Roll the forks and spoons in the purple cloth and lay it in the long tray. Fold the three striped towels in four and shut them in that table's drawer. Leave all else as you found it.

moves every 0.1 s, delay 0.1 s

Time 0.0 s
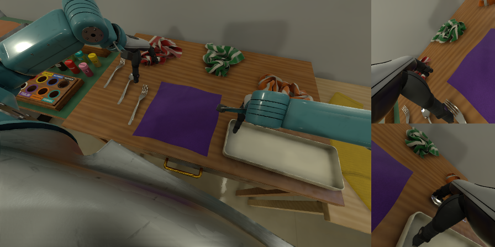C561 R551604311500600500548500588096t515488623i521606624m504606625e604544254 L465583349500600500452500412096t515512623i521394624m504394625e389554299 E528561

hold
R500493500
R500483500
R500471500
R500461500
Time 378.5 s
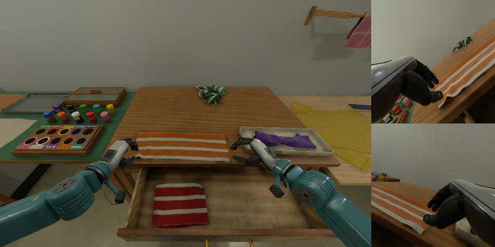C542 R548604322441570540495447584018t515530624i521563625m505563625e612596220 L453605322515583554488556418018t515470624i521437625m504437625e378578240 E500542

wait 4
L501500501
hold
hold
hold
R498497501497499497500t500494500i500507500m500506500 L501497502498503501500t500506500i500494500m500494500
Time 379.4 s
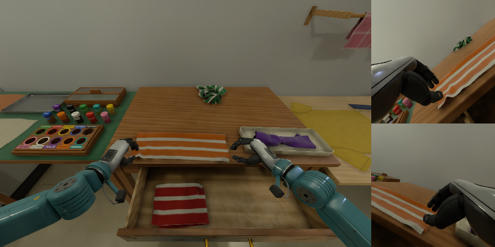C542 R548604322441570540495447584018t515530624i521563625m505563625e612596220 L453605322515583554488556418018t515470624i521437625m504437625e378578240 E500542

R497493503495497495500t500489500i500511500m500511500 L502493505495507502500t500511500i500489500m500489500
R494488505493494492500i500510500 L503489508493510504500i500490500m500490500
R492486506491492490500 L505486510491513505500
R490486506489492489500 L506485511490514505500
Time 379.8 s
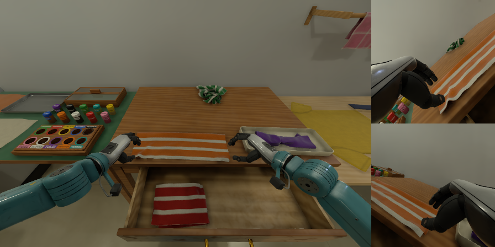C542 R546601323445578531485455588038t515521624i521573625m504573625e614594226 L454602324517587546477549416038t515480624i521427625m504427625e377574244 E500542

R490487506489492489500 L507486512490514504500
R489489506489492489500 L509488512490515504500
R488491506489491489500 L510490512490515504500
R486494505490491489500 L511494513490515505500
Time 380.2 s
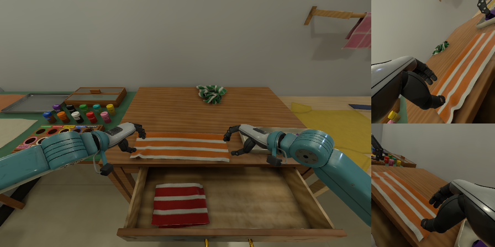C542 R542597325457589512469473591040t515520624i521574625m504574625e616587244 L458597329518594529456534417040t515481624i521426625m504426625e377566253 E500542

R486496505492490489500 L511496513491515505500
R484497505496487490500 L513498513494515504500e513491525
R483498505499485492500 L514499513496516504500
R482500504500484493500 L516500514498517504500
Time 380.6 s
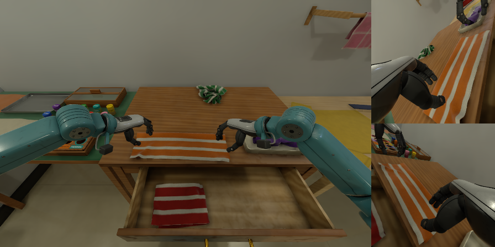C542 R536595327471596497451487586040t515519624i521574625m504574625e611583260 L463596334516598515437522426040t515481624i521426625m504426625e381561264 E500542

R480501504501484493500 L518501514498517504500
R478502504501484493500 L520502515498517505500
R477502504501483493500 L521501515498517505500
R477502504501483493500 L521501515498517504500
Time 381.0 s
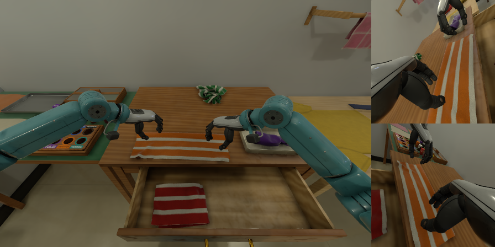C542 R528596328482598492431493572040t515519624i521574625m504574625e603581270 L470596340512599508419515443040t515481624i521426625m504426625e390561274 E500542

R477502503501484493500 L521502515498516504500
R476502503501484493500 L521503515499516504500
R475503503501484494500 L521503514499516504500
R475504503502484496500 L520504514499515504500
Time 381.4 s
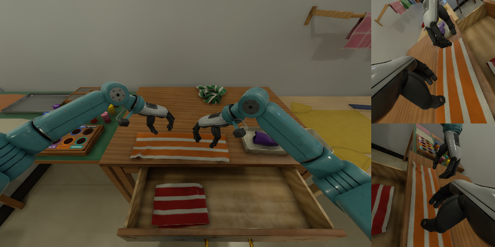C542 R518597329495599490415501553040t515519624i521574625m504574625e593578279 L479597346508600503407508464040t515481624i521426625m504426625e403560285 E500542

R475506503503483498500 L519505514499514503500
R473509504504483499500 L519508514500513502500
R471511504504483501500 L519512514500512502500
R472514503504483501500 L518516513500512502500
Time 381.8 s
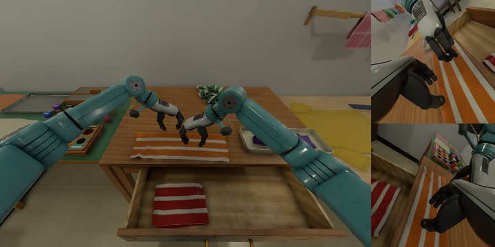C542 R507601331500600494405502530040t515519624i521574625m504574625e583576285 L487600352504600500401504484040t515481624i521426625m504426625e418559292 E500542

R474518502504483501500 L517519511501512502500
R478522502504485501500 L515523508501510502500
R483524501503488501500 L512525505500508501500
R490523500502493501500 L508523502500505501500
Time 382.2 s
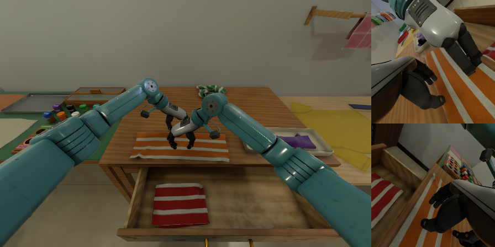C542 R497609332500600499400500507040t515519624i521574625m504574625e573577287 L494609356502600500400502500040t515481624i521426625m504426625e436558296 E500542

R495518500 L504518500
R498510500 L501510500
L500504500
hold
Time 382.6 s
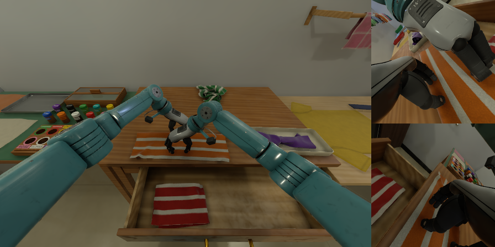C542 R495615332499600500400499503040t515519624i521574625m504574625e570579286 L495615356501600500400501503040t515481624i521426625m504426625e444559296 E500542

R500500500
R500501500
R500503500 L500503500
R500506500 L500506500
R500507500 L500507500
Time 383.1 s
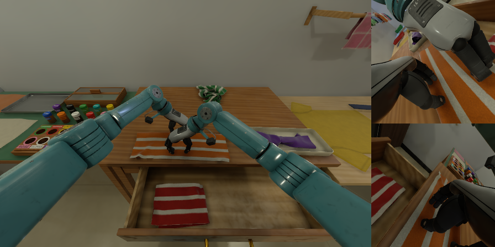C542 R495616332499600500400499503040t515519624i521574625m504574625e570580286 L495616356501600500400501503040t515481624i521426625m504426625e444560296 E500542

R500506500 L500506501
R500504500
L500503500t501500500
Rt500500501
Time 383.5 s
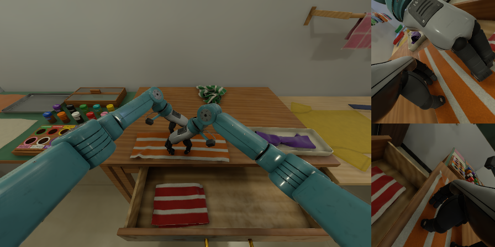C542 R495617333499600500400499503040t515519624i521574625m504574625e569580286 L495617356501600500400501503040t515481624i521426625m504426625e445560296 E500542

hold
Rt500503500i500497500m500498500 Lt501497500i500502500m500502500
Rt500505500i500495500m500496500 Lt500495500i500504500m500505500
R500504500t500505500i500495500m500496500
Rt500505500i500495500m500496500 Li500504500m500505500
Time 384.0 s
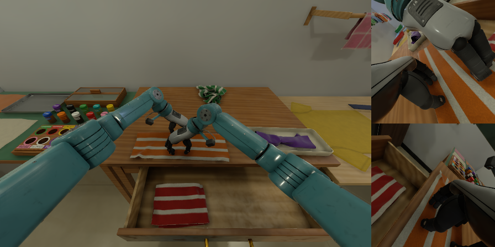C542 R495617333499600500400499503037t515520624i521572625m504572625e569580286 L495617356501600500400501503037t515480624i521428625m504428625e445560296 E500542

Rt500505500i500495500m500496500 Lt500496500i500504500m500505500
Rt500506500i500495500m500496500 Li500504500m500505500
Ri500494500m500496501 Lt501496500i500504500m500505500
Rt501506500i500494500m500496501 Lt501496500i500504500m500505500
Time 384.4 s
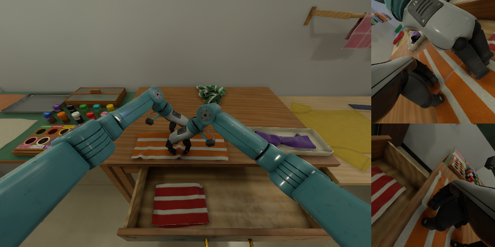C542 R495617333499600500400499503029t514523625i521566626m505567625e569580286 L495617356501600500400501503029t514477624i521433625m504434625e445560296 E500542

Rt501507500i500494500m500495500 Lt501496500i500504500m500505500
Rt501507500i500494500m500494500 Lt500495500i500504500m500505500
Rt500507500i500494500m500494500 Lt500495500i500504500m500505500
Rt500507500i500493500m500495500 Lt500495500i500504500m500505500
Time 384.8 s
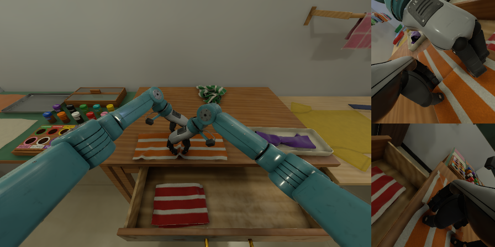C542 R495617333499600501400499503017t515528625i521559626m505561626e569580286 L495617356501600500400501503020t515474624i521438625m504440625e445560296 E500542

Rt500508499i500493499m500494499 Lt500495500i500504500m500505500
Rt501508499i500493499m500494500 Lt500495500i500504500m500505500
Ri500493499m500495500 Lt500495500i500504500m500505500
Rt501503499m500495500 Lt500494500i500504500m500506500
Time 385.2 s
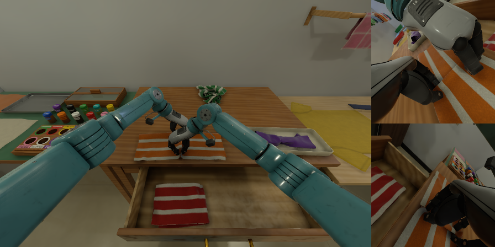C542 R495617333499600501400499503005t514533625i521553626m505554625e569580286 L495617356501600500400501503011t515469625i521443625m504445626e445560296 E500542

Ri500495498m500494499 Lt500493499i500505500m500506499
Rt501505499i500498499m500496499 Lt500493499i500505500m500506499
Rt502517495i499492497m500496497 Lt500496500i500505500
Rt503528490i498486494m500493496 Lt500498500i500506499m500503500
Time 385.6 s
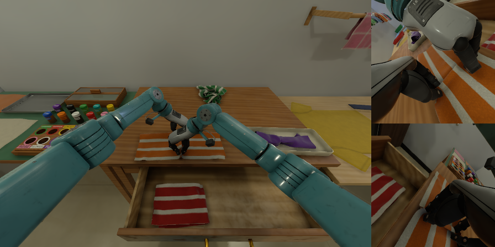C542 R494617333499600501400499503003t514531625i521548625m504551626e569580286 L495617356501600500400501503003t515466625i521447626m504451626e445560296 E500542

Rt504536485i497481490m500490494 Lt501490498i500506498m501503499
Lt502478492i499513494m501507496
Lt504467486i498519491m501511494
Ri497480490 Lt504465484i497520490m501512493
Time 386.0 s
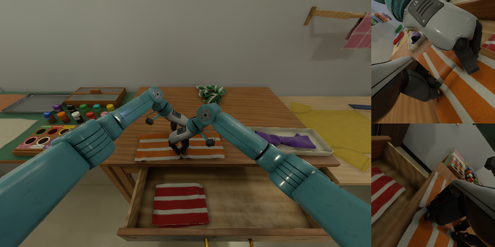C542 R494617333499600501400498503000t513535625i521548625m502549625e569580286 L495617356501600500400501503000t515466626i522451625m504452626e445560296 E500542

hold
hold
Rt506534485 Lm501511494
hold
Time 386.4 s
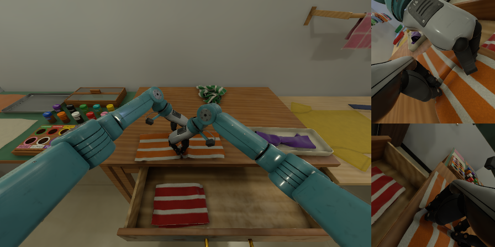C542 R494617333498600501400498503000t513535625i521547625m502549624e569580286 L495617356501600500400501503000t516464625i522449626m504453625e445560296 E500542

hold
R501501500 L500501500
R501497500 L500497500
R501492500 L500491500
R501486499m503491496 L500485499
R500483499t506533485 L499483499t503467485
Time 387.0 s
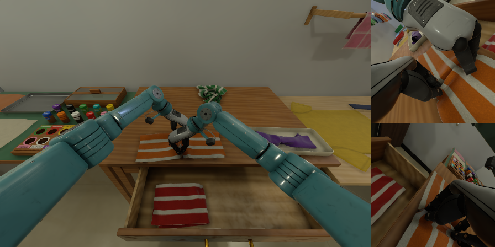C542 R495615332499600500400499503000t513536625i521547625m502549624e570580286 L495615356501600500400501503000t516464625i522450626m504453625e444560295 E500542

R500483499m502491495 L499483499
R500483500 L500484499
R500484500 L500484499e492492502
R500488500 L500487499e494492502
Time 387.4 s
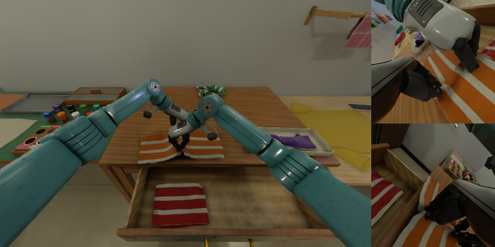C542 R495608332499600500400499503000t513536625i521547625m504549625e570577288 L495608355501600500400501503000t516464625i522449626m504453626e440558296 E500542

R500492500 L500492500
R500496500
L500499500
hold
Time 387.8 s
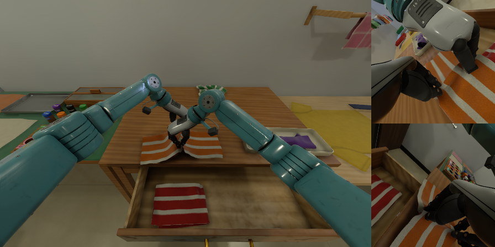C542 R495604332499600500400499503000t513536625i521547625m504549625e570575288 L495604355501600500400501503000t516464625i522449626m504453626e439555297 E500542

hold
R500503500 L500503500
R500506500 L500507500
R500509500 L500511500
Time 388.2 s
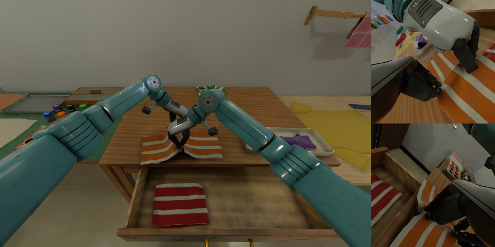C542 R495604332499600500400499503000t513536625i521547625m504549625e570575288 L495604355501600500400501503000t516464625i522449626m504453626e439555297 E500542

R500511500 L500513500
R500513500 L501515500
R500513500 L500515501
R500513500 L500515501
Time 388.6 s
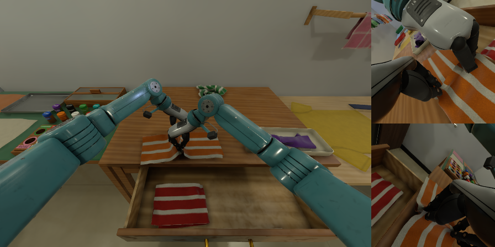C542 R495609332499600500400499503000t513536625i521547625m504549625e570577287 L495609355501600500400501503000t516464625i522449626m504453626e440558296 E500542

R500512500 L500514501
R500509500 L500511500
R500506500 L500507500
L500504501
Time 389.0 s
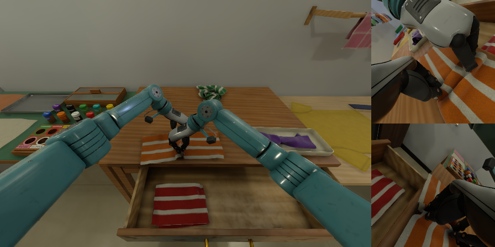C542 R495613332499600500400499503000t513536625i521547625m504549625e570579286 L495615356501600500400501503000t516463625i522449626m504453626e443560296 E500542

hold
hold
hold
R501500500t506532485
Rt504519492i499494497m501501498
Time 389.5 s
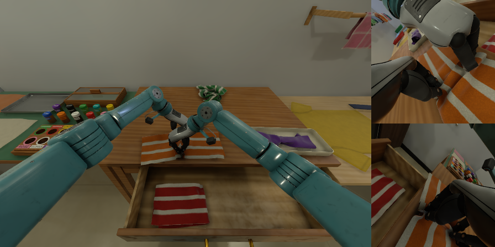C542 R495614332499600500400499503000t513536625i521547625m504549625e570580286 L495616356501600500400501503000t516463625i522449626m504453626e444560296 E500542

R503499500t503494499i500517502m500519501
R503498500t502475500i501532501m500528501
R504498500t502469501i500533500m500530501
R504498500t500478500i499521499m500518500
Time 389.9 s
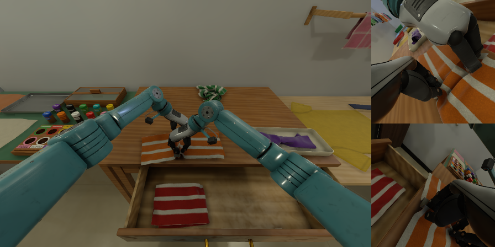C542 R496614332499600500400499503018t515531624i522562626m504565626e571579286 L495616356501600500400501503000t516463625i522449626m504453626e444560296 E500542

R504498500t500492499i499509499
R503499500
R503499501i500501500
hold
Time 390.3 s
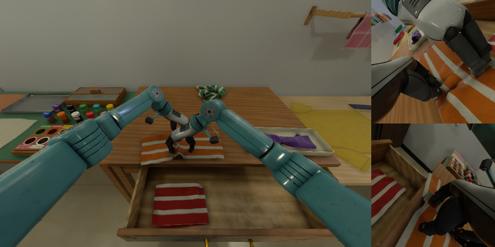C542 R497613332499600500400499503058t515510624i521583625m504583626e572579286 L495616356501600500400501503000t516463625i522449626m504453626e444560296 E500542

hold
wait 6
Rt500507501i500494500m500494500
R498501500t500513501i500489500m500488500
R497501500t500512500i500488500m500487500
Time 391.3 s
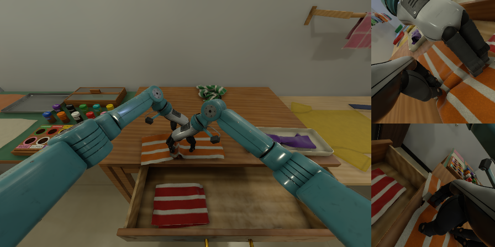C542 R498613332499600500400499503056t515511624i521582625m504582626e572579286 L495616356501600500400501503000t516463625i522449626m504453626e444560296 E500542

R496502501t500510500i500489500m500494500
R496502501t500503500i500495500m500494500
R496502501t500503500i500497500
R497501501t500502499i500497499m500497499
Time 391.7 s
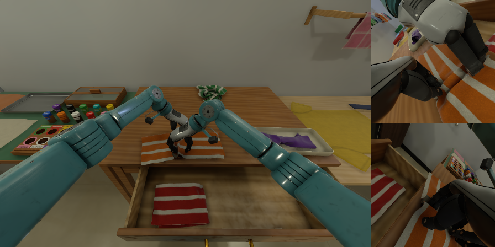C542 R496614332499600500400499503030t515524625i521569626m504570626e571579286 L495616356501600500400501503000t516463625i522449626m504453626e444560296 E500542

Rt501509498i500493499m500497499
R499500500t500501500i500499500m500500499
Rm500501500
Ri500503501
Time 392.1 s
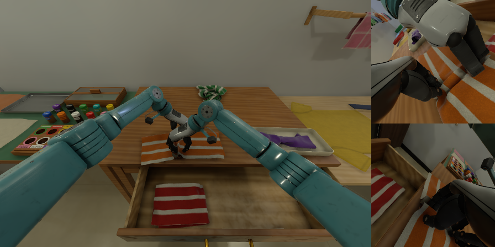C542 R495614333499600500400499503021t516529624i521564625m504566625e570579286 L495616356501600500400501503000t516464625i522449626m504453626e444560296 E500542

hold
Ri500501500
hold
R500501500
R500502500
R500504500
